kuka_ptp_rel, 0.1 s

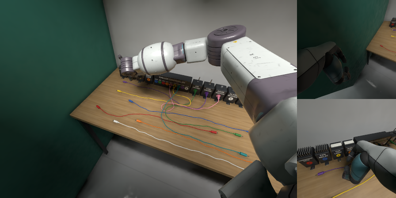R joints 109 40 -110 90 -132 79 -24, 864 -275 110, 44 14 -88, 13 -99 -10, 6, tips 24 39 133, 26 77 135, 9 54 93. L joints 114 87 -68 124 88 -87 51, 538 417 440, -14 -16 -98, -97 -19 17, 6, tips 24 -39 133, 26 -78 135, 9 -54 93. Torso joints 491. Base. Head -27 47. Camera 180 -36 656, 61 -31 -73, -45 -89 0

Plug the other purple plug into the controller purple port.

R: PTP_REL {A1 -0.11, A2 -1.68, A3 -0.37, A4 -2.08, A5 -0.80, A6 -2.14, A7 -3.27}
R: GRIP(6.7)
L: GRIP(6.4)
